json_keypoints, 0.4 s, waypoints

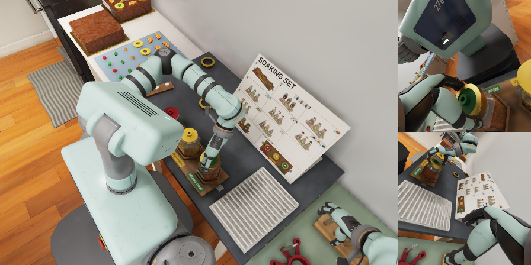R 442 -372 1052, 0 0 -100, 51 86 0, 67, tips 13 0 104, 20 79 106, 6 79 106. L 340 4 966, 0 0 -100, 89 46 0, 63, tips 13 -4 105, 20 -79 106, 5 -80 105. Base. Camera 65 -275 1745, 33 42 -84, 81 -59 2
{"right": {"points": [442.1, -371.6, 1172.1, 419.9, -409.1, 1052.2, 464.5, -334.8, 1052.0], "thumb": [12.8, -0.2, 104.5], "index": [19.6, 78.6, 105.6], "middle": [5.6, 79.5, 105.6]}, "left": {"points": [340.0, 3.6, 1086.0, 376.3, 22.8, 965.9, 303.1, -15.5, 966.1], "thumb": [13.0, -4.2, 104.6], "index": [20.3, -79.4, 105.6], "middle": [5.3, -79.5, 105.1]}, "base": [0.0, 0.0, 0.000]}

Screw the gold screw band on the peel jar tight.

{"right": {"points": [441.6, -370.4, 1172.7, 419.4, -408.1, 1052.8, 464.0, -333.7, 1052.5], "thumb": [12.8, -0.3, 104.5], "index": [19.6, 78.7, 105.6], "middle": [5.5, 80.2, 105.5]}, "left": {"points": [339.4, 3.1, 1086.8, 377.9, 23.0, 966.9, 301.0, -16.5, 966.8], "thumb": [13.1, -1.8, 104.5], "index": [20.6, -81.9, 105.2], "middle": [5.3, -82.0, 105.1]}, "base": [0.0, -0.2, 0.000]}
